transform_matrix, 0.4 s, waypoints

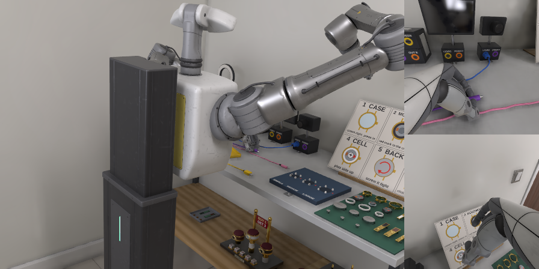R 645 -177 396, 41 41 -81, 71 -70 0, 22, tips 15 24 122, 17 77 124, 7 47 80, -11 44 71. L 577 202 5, 8 -57 -81, -99 -14 0, 0, tips 18 -40 122, 19 -61 123, 7 -47 75, -11 -43 67. Base. Camera -719 -1003 655, 60 73 -32, 78 -62 6
right matrix: 0.569 0.714 0.408 0.645 0.582 -0.700 0.414 -0.177 0.581 0.001 -0.814 0.396; gripper: 0.022; thumb: 0.015 0.024 0.122; index: 0.017 0.077 0.124; middle: 0.007 0.047 0.080; ring: -0.011 0.044 0.071
left matrix: 0.113 -0.990 0.080 0.577 -0.807 -0.138 -0.574 0.202 0.580 0.000 -0.815 0.005; gripper: 0.000; thumb: 0.018 -0.040 0.122; index: 0.019 -0.061 0.123; middle: 0.007 -0.047 0.075; ring: -0.011 -0.043 0.067
base: 0.000 0.000 0.000

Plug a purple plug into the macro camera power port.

right matrix: 0.569 0.714 0.408 0.645 0.582 -0.700 0.414 -0.177 0.581 0.002 -0.814 0.396; thumb: 0.015 0.023 0.122; middle: 0.006 0.047 0.079
left matrix: 0.112 -0.990 0.080 0.577 -0.807 -0.138 -0.575 0.202 0.580 0.000 -0.814 0.028; thumb: 0.018 -0.044 0.120; index: 0.019 -0.057 0.122; middle: 0.007 -0.047 0.070; ring: -0.011 -0.044 0.063
